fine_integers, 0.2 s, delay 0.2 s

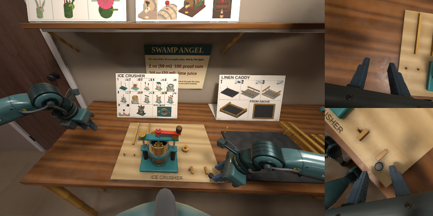R 331 -214 61, 17 30 -94, 86 -51 0, 40. L 456 322 184, 34 -4 -94, -12 -99 0, 35. Base. Camera 116 2 549, 80 2 -61, 2 -100 0
33130,-21383,6122,-25477,-14494,-4522,3985,45563,32193,18365,30715,-1854,5413,3548,0,0,0

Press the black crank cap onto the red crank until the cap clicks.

33589,-20593,3533,-25474,-14493,-4510,3985,45582,32149,18388,30715,-1872,5411,3548,-10,-4,1
